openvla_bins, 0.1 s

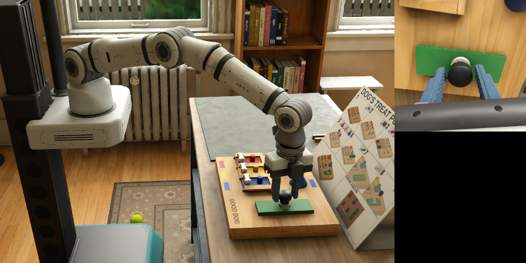R 225 162 1164, 0 89 45, 96 -13 25, 43. Base. Camera 751, 0 -89 -45

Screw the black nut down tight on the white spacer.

128 127 128 128 89 108 99 128 128 128
